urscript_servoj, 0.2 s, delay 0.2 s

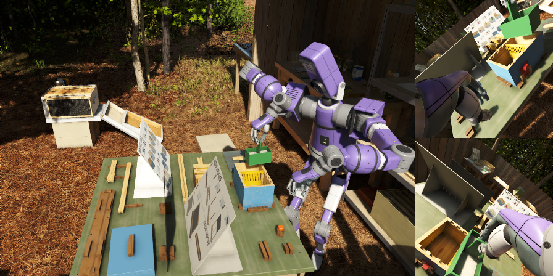R joints -16 140 60 126 86 -88 115, 458 -164 287, 0 0 -100, 80 -60 0, 1, tips 14 38 124, 23 54 125, 6 54 125, -10 43 56. L joints 109 46 -78 94 93 -60 -13, 564 112 176, 0 0 -100, -52 85 0, 20, tips 15 -30 125, 23 -65 125, 6 -64 125, -10 -40 66. Torso joints 412. Base. Camera 1683 558 988, -68 -58 -44, -65 76 1
servoj([-0.2752, 2.4410, 1.0481, 2.2031, 1.4957, -1.5391, 1.9989]) # right
rq_move(253) # right
set_thumb([0.014, 0.038, 0.124]) # right
set_index([0.023, 0.054, 0.125]) # right
set_middle([0.006, 0.054, 0.125]) # right
set_ring([-0.010, 0.043, 0.056]) # right
servoj([1.9093, 0.8054, -1.3691, 1.6429, 1.6154, -1.0452, -0.2341]) # left
rq_move(203) # left
set_thumb([0.015, -0.030, 0.125]) # left
set_index([0.023, -0.065, 0.125]) # left
set_middle([0.006, -0.064, 0.125]) # left
set_ring([-0.010, -0.040, 0.066]) # left
set_torso([0.412])
set_base([0.000, 0.000, 0.0000])

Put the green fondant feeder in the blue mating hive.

servoj([-0.2705, 2.4388, 1.0503, 2.2066, 1.4998, -1.5427, 1.9985]) # right
rq_move(255) # right
set_thumb([0.015, 0.056, 0.117]) # right
set_index([0.021, 0.045, 0.122]) # right
set_middle([0.005, 0.045, 0.121]) # right
servoj([1.9099, 0.8091, -1.3690, 1.6514, 1.6126, -1.0437, -0.2285]) # left
rq_move(202) # left
set_base([0.023, 0.010, -0.0500])
